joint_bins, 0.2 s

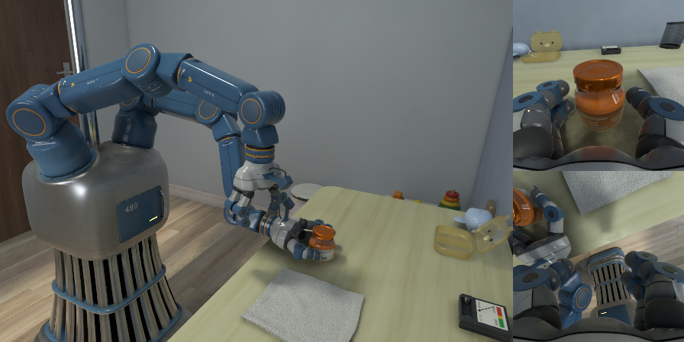R joints -28 73 -58 49 35 75 107, 635 -111 130, 0 0 -100, -44 -90 1, 61, tips 0 -43 116, 15 41 117, -15 41 117. L joints -4 88 9 66 6 -59 58, 744 -2 29, 99 -3 -10, -3 -100 0, 69, tips 0 46 116, 15 -45 118, -15 -45 118. Torso joints 94. Camera 942 -720 453, -43 84 -32, 88 47 3

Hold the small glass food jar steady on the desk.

139 145 128 88 134 144 172 137 128 128 128 128 128 128 128 128 128 128 128 128 128 128 128 128 134 128 126 128 128 131 128 128 131 128 128
